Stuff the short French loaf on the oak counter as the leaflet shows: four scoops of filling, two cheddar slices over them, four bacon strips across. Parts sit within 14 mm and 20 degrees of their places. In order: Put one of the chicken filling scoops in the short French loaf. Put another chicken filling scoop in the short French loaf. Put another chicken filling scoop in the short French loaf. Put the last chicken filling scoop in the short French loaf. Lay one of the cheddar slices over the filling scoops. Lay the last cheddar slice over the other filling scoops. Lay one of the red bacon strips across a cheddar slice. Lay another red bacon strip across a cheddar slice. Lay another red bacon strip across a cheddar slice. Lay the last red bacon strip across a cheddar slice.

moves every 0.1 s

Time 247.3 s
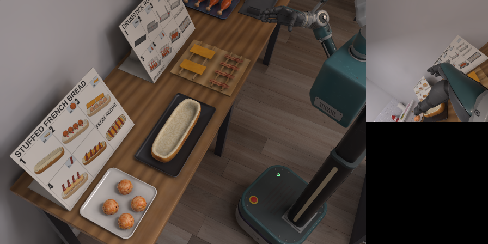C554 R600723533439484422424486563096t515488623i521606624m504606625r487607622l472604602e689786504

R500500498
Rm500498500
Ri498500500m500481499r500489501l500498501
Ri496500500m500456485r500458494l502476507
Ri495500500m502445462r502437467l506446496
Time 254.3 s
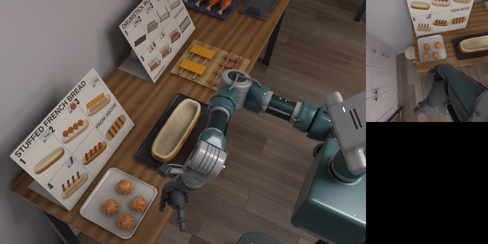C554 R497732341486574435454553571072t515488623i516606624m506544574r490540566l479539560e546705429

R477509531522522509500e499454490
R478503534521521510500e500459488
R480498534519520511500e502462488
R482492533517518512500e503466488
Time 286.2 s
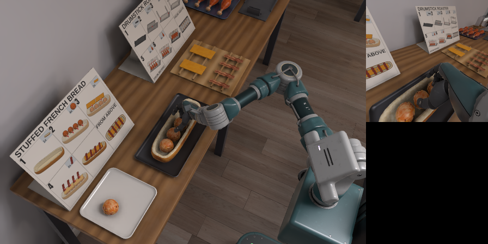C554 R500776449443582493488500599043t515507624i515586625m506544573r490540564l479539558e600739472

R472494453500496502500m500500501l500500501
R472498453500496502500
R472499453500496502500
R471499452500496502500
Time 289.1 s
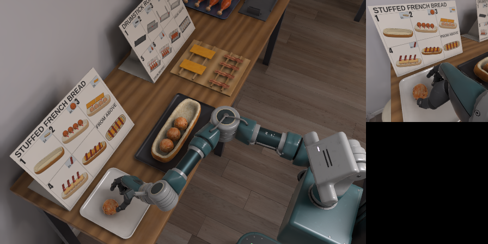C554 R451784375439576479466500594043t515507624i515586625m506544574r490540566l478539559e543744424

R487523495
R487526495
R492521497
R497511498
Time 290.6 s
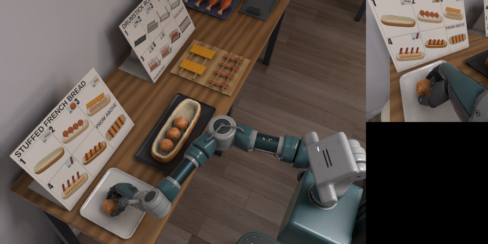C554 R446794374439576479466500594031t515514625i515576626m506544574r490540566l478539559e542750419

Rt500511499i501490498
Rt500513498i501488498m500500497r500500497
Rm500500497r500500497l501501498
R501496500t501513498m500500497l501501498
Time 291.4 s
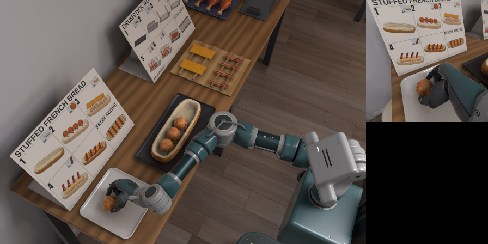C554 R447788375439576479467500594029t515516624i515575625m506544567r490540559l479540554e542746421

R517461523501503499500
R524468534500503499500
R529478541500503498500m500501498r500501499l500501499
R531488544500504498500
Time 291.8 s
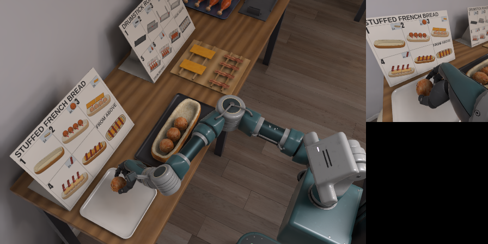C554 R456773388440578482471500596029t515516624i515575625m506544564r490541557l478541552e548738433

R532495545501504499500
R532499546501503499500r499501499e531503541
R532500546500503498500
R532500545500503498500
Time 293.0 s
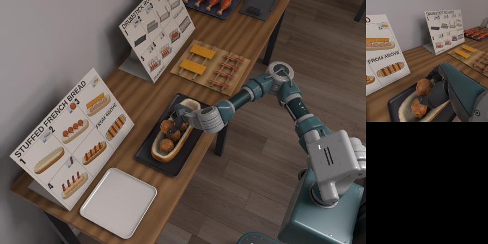C554 R496771446442581492485499599029t515516624i515575625m506545563r490542556l478542551e596738471

R531503544500503499500
R531506544500503499500
R530510543500504499500
R527514537501503499500
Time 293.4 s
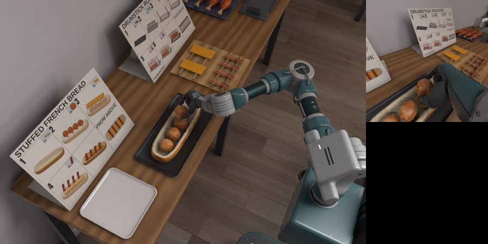C554 R509774465443582494490500599029t515516624i515575625m506545563r490542556l478542551e616741474

R520515527501502499500
R513513516
R506508508500501500500
R503504503
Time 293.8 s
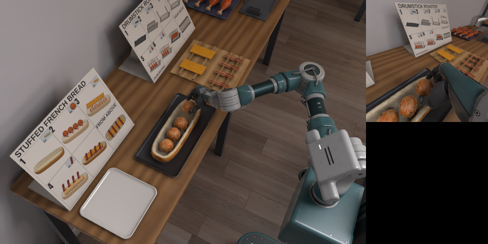C554 R516779473443582496492499600029t515516624i515575625m506545563r490542556l478542551e624743475

hold
hold
R500499498
hold
hold
hold
R500499498
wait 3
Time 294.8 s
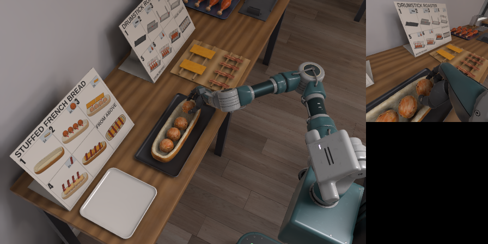C554 R516780473443582496492499600029t515516624i515575625m506545563r490542556l478542551e624743475

R498505498
R496512497
R495519497
R497520497t502511499r500501499
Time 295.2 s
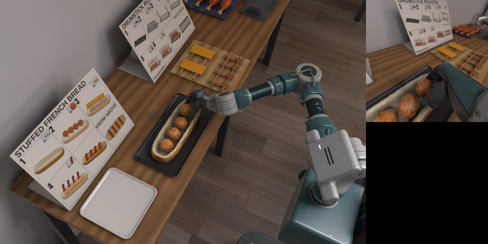C554 R514786473443582496492500600029t515516624i515575625m506545563r490542556l478542551e622745475

R499515498
R500508499
hold
hold
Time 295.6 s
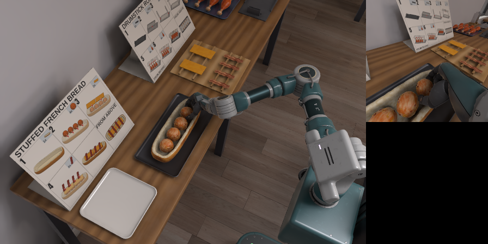C554 R514789473443582496492499600029t516515624i515575625m506545563r490543556l478542551e622746475

R501499498
hold
Rt501509499i501491499
Rt500503500i500497500
R500498499t500499500i500501500
Rt500498500i500501500
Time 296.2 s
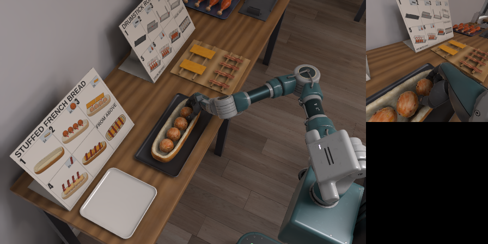C554 R514789473443582496492499600031t515515624i515576626m506545563r490543556l478542551e622746475

Rt500498500i500501500
Rt500497500i500502500
Ri500503500
hold
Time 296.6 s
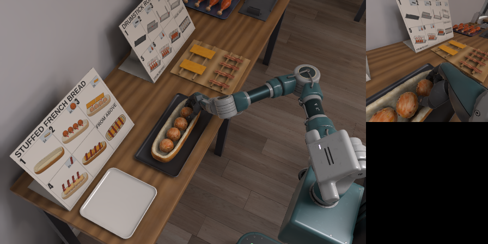C554 R514789473443582496492499600034t515512624i515578625m506545563r490543556l478542551e622746475

hold
hold
R501493499t500497500i500502500m500500501r500500501
R501486500t500491500i500508500m500499505r500499502l500498504
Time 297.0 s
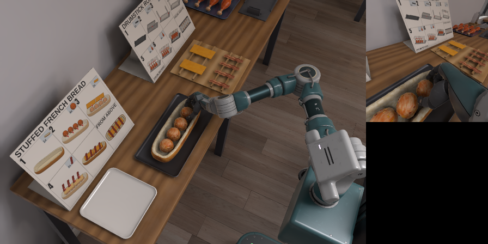C554 R514787473443582496492499600037t515510624i515580625m506545563r490543556l478542551e622746475

R503477505500502500500t500493500i500508500m500500506r500498506l500499503e502490501
R505473511500505500500t500497500m500500506r500499504l501497504
R509472524500510501500m500500506l501499504
R513477536500513501500m500499505r500498503l501499504
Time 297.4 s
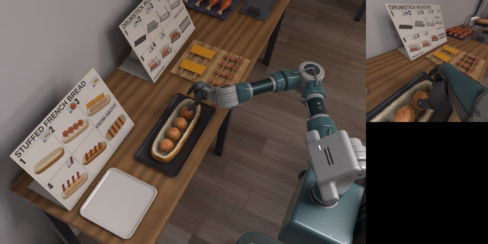C554 R516778479443582500499500600045t515505624i515587625m506544570r490541561l479539556e624742475

R517485544501514501500r500498503
R518492547501514501500m500500502r500499503
R517496547501514502500r500500502l500500501
R517499547501514502500
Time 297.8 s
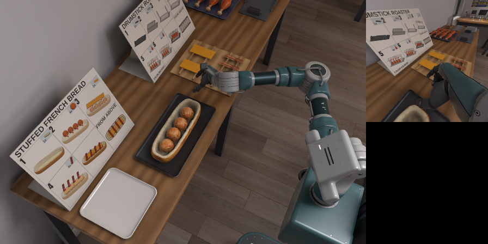C554 R524774501442581513522500598045t515506624i515587625m506544574r490539565l479539559e629742474

R517502547501514501500r500501502
R517504547501514501500
R517507545501514502500
R516511542501513502500
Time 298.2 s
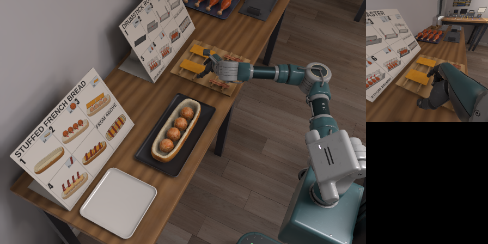C554 R531777521444579525541500591045t515506624i515587625m506544574r490540566l478539559e630743474

R513513532501510501500
R508512521501506500500e498500501
R505508510
R502504504500501500500
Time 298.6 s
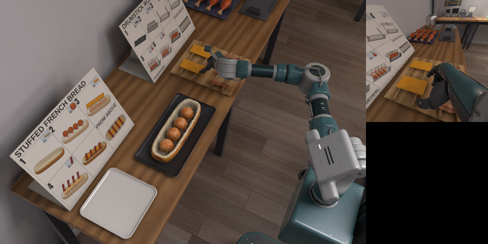C554 R535781530446579529547499588045t515506624i515587625m506544574r490540566l478539559e630743474

hold
R500500499
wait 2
R496499503
R489500509
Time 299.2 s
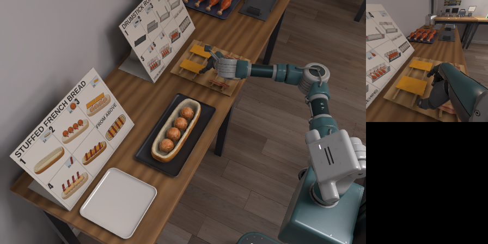C554 R534782531446579529548500588045t515506624i515587625m506544574r490540566l478539559e629744474

R479501517500500499500
R473504523499500497500
R475514521499499497500
R481525515499499498500
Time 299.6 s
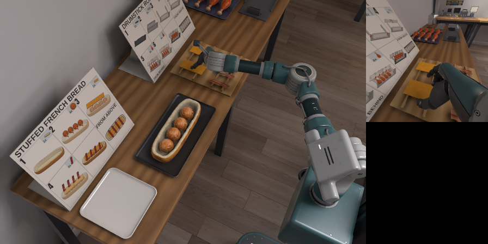C554 R524785539449581528547500588045t515506624i515587625m506544574r490540566l478539559e616745474

R491528508500500499500
R498524502
R501515499
R501508498500500500500
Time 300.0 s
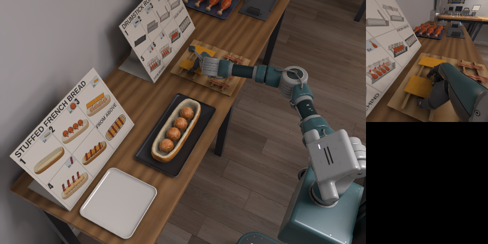C554 R522795542449582527547500588045t515506624i515587625m506544574r490540566l478539559e612748474

hold
hold
hold
R500499499t499504500i500495500
R500496499
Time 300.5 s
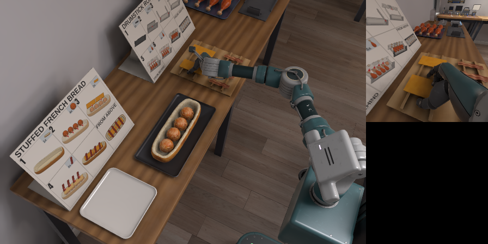C554 R522795542449582527547500588044t516506624i515587625m506544574r490540566l478539559e611748474

hold
Rt500504500i500495500
Rt500504500i500495500
Rt500504500
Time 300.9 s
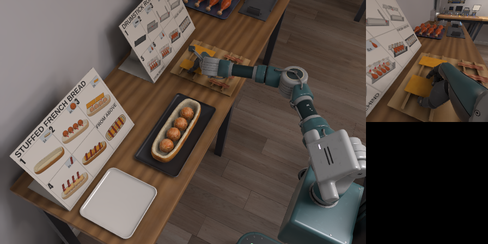C554 R522794542449582527547500588037t515511624i515581626m506544574r490540566l478539559e611748474

Rt500499500i500499500
Rt500504500i500495500m500500499r500500499
Rt501508499i501491499m500500497r500500497l501501498
R501497498t501512499i501489499
R501492498m500500497r500500497l501501497
R500484497t501513499i501488498m500500497r500500497
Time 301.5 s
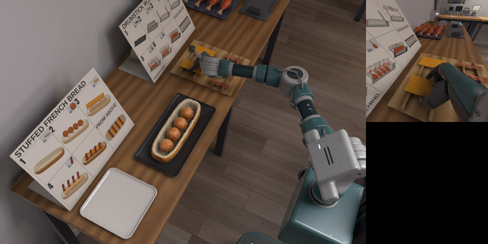C554 R522794542449582527547500588033t515513624i515578625m506544572r490540564l479540557e612748474

R500476495500496500500t500512499m500500497l500500498
R499469491500491500500t500509499i501490499m500500497r500500497l500500498
R497466482500486500500t500507499i500494499m500500497l500500498
R494468473500482500500t500504500i500496500m500500497r500501497l500501498
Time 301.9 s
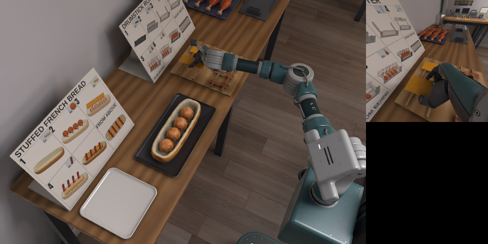C554 R521782538447582521537500593030t515515624i515576625m506544567r490540560l479540554e616744474

R492475464500480500500t500503500i500497500r500501499
R491483459500479500500t500502500i500498500m500500501r500501500l500500501
R491490456500479500500t500501500i500499500m500500503r500500502e515496499
R491494456500480500500m500500504r500500503l500499503e512497500
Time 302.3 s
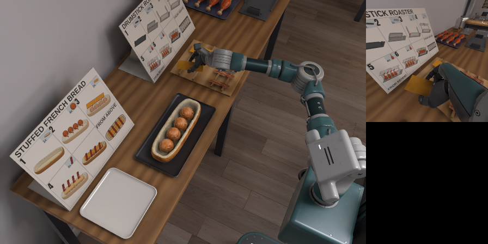C554 R517774522443582505508499600031t515514624i515576625m506544567r490541560l478540554e624742475

R490497455500480500500i500499500m500500503r500500503e512498499
R490499455499480500500t500501500i500499500m500500503r500500503l501499502
R490500455499480500500l501500502
R490499455499480500500t501500500i500499500m500500502
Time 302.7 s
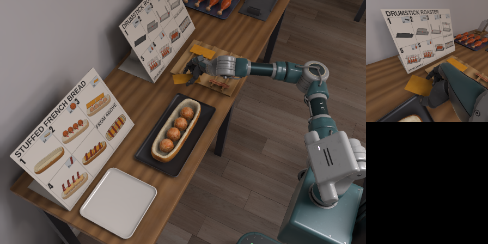C554 R512774503444582489480499598032t515514624i515577626m506544571r490541563l479539557e627741474

R490500455500479500500r500500501l500500501
R489499455500479500500m500500501
R489500455500480500500t499501500
R489500455499480500500m500500501
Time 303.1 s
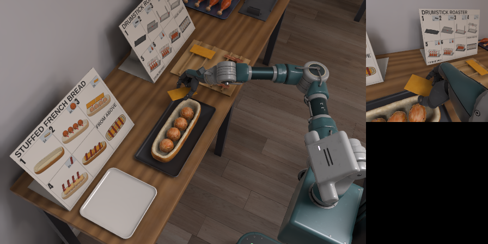C554 R508774484450583474452499588033t516513624i515577626m506544572r490541564l479539558e627742474

R489500455499480500500r500499501l500500501
R489500455500480500500t500501500e489497500
R489501454500480500500
R489502454500480500500
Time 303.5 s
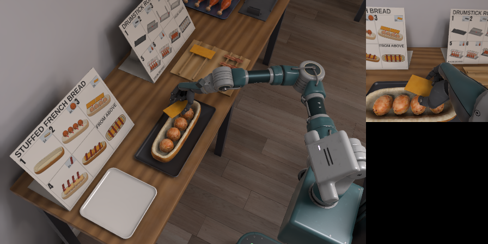C554 R504775468459583462432500573033t515513624i515577626m506544573r490540565l479539559e623741475

R489505455499480500500t501504500i501498500m500500499r500501499l500500499
R489505458500481500500i501497500
R491506464500485501500t501505500m500500498r500501498l500500498
R494508472500490500500t500503500m500500498
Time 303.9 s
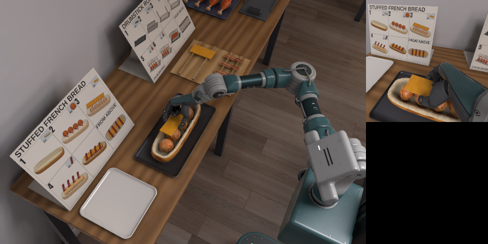C554 R498777448472583451413499550032t515514625i515578626m506544572r490541564l478539558e615743474

R497506482499495500500
R499503490t500502500
Ri499498500m500500501
R501501498t500501500r500500501l501500501
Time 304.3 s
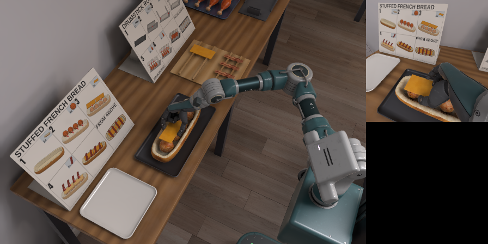C554 R498779443474582449411500546032t515513625i515577626m506544571r490541563l478539557e613744474

hold
Rm500500501
R500500498
R499503495m500500501r500499501l500500501
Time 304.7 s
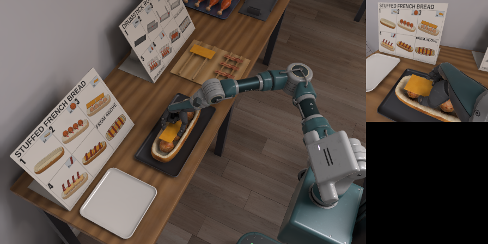C554 R498779443474582449411500546032t515513625i514578626m506544572r491541564l479539558e613744474

R497507492
R496511491m500500501
R497513492
R499511495501499500500
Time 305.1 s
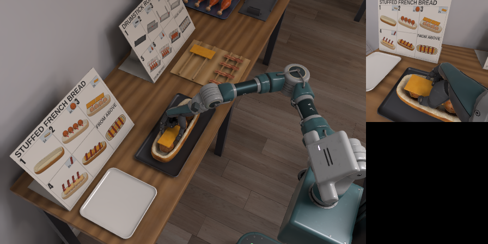C554 R496784441474582449411500546032t515513625i514578626m506543573r491540565l479539559e611745474

R501506497
R501502499
hold
R500500499
hold
Rt500501500i501499500
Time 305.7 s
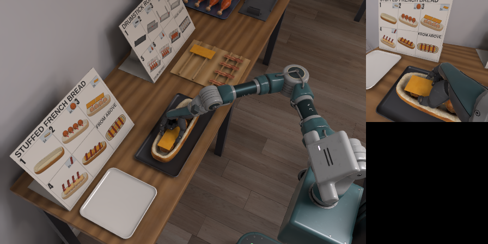C554 R496785440474583450411500545033t515513625i515578626m506544573r491540565l479539559e611746474

Ri500499500
R500498498t500499500i500501500
Ri500502500
R501498498t500498500i500502500
R501498499t500497500i500503500
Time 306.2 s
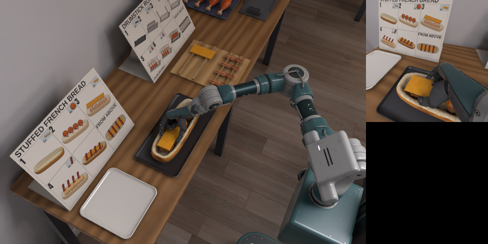C554 R496785440474583450411500545035t515512625i515579626m506544573r491540565l479539559e611746474

Rt500495500i500506500
Rt500497500m500500501r500500501
Rt500499500i500503500l500500501
R500498498t500498500i500504500
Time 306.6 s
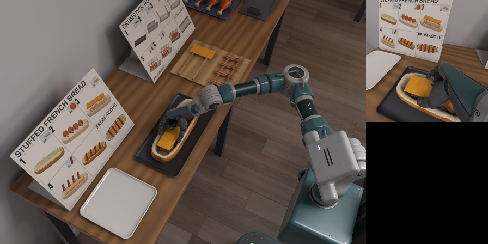C554 R496785440474583450411500545041t515508625i515585626m506544574r491540566l479539559e611746474

R501492499
R501484501500501500500
R504476508500505500500
R508472516500509500500i500500499e512488501
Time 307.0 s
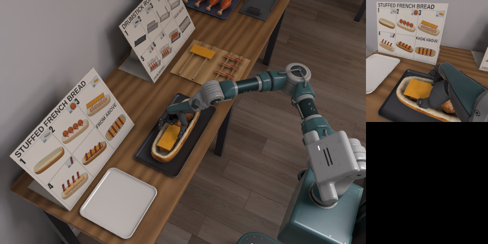C554 R497778443472582451413500549045t515506625i515588626m506544574r491540566l479539560e612744474

R514475530500514501500e523490502
R519481543500518501500e527492501
R522489551499520500500
R522494552499520500500
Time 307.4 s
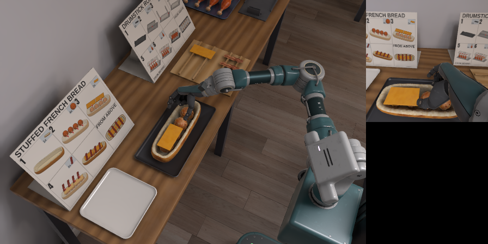C554 R505771462460582459428500570045t515506625i515588625m506544574r491540566l479539560e623740475

R521498551500520500500
R521499551500520501500
R522499552500520501500
R522499552500521500500
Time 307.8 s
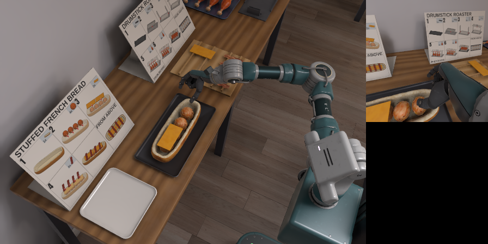C554 R514770484449581471451500587045t515506625i515588625m506544574r491540566l479539560e633742474

R521499552501521500500
R521499552501520501500e511498498
R522499552500520501500
R522499551500520501500
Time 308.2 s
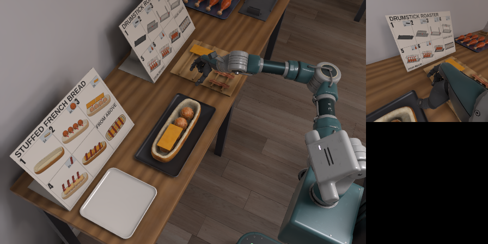C554 R523770507442580487479500598045t515506625i515588625m506544574r491540566l479539560e637741473

R521500551501520500500
R520499551501521500500
R520499551500521501500
R520500551500521501500
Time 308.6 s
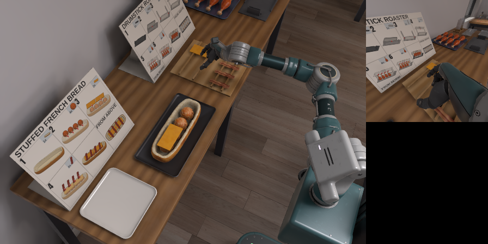C554 R531770530440580505508500600045t515506625i515588625m506544574r491540566l479539560e637742473

R520503551501520501500
R520507551501520500500
R520513549501520500500e481500502
R517519544501520501500e478502502
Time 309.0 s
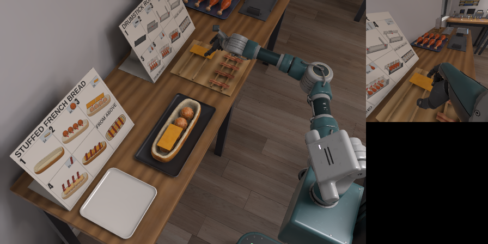C554 R540775552443579522536500593045t515506625i515588625m506544574r491540566l479539560e631742474

R513521533501516501500e480504502
R509521522501510500500
R505514511501505500500
R502508504
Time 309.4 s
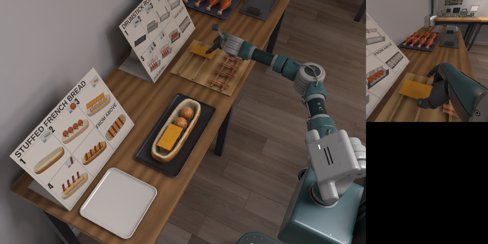C554 R543782561446579529547500588045t515506625i515588625m506544574r491540566l479539560e625744475

hold
hold
hold
R496502501
R491507504
